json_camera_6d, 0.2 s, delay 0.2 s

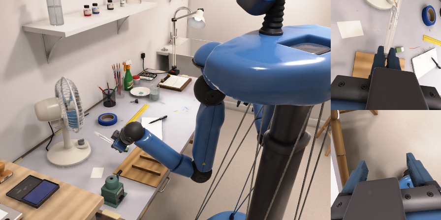R 477 -21 1706, -4 58 82, 94 31 -17, 80. L -217 152 1262, -45 32 84, 39 -77 50, 10. Base. Camera 1660, 2 -87 -48
{"right": {"position": [0.477, -0.021, 1.706], "rotation": [0.348, -0.758, 0.551, 0.937, 0.305, -0.172], "gripper": 0.080}, "left": {"position": [-0.217, 0.152, 1.262], "rotation": [-0.806, -0.550, -0.220, 0.390, -0.772, 0.502], "gripper": 0.010}, "base": [0.000, 0.000, 0.000]}

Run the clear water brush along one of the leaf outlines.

{"right": {"position": [0.478, -0.020, 1.708], "rotation": [0.349, -0.757, 0.553, 0.936, 0.306, -0.172], "gripper": 0.080}, "left": {"position": [-0.216, 0.151, 1.263], "rotation": [-0.805, -0.551, -0.219, 0.390, -0.770, 0.504], "gripper": 0.000}, "base": [0.021, -0.045, 0.007]}
